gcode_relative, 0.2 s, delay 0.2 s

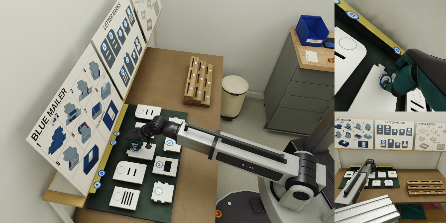R 675 -369 54, 3 -2 -100, 90 -43 4, 3, tips 15 32 122, 16 64 122, 7 36 87, -9 31 78, -18 32 70. Base. Camera 676 371 1139, -14 -65 -75, -98 18 3

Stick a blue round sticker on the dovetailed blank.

G91 G1 X-0.1 Y0.5 Z-1.6 A0.0 B0.0 C0.0 S1.8
M100 (thumb) -0.1 -0.1 -1.1
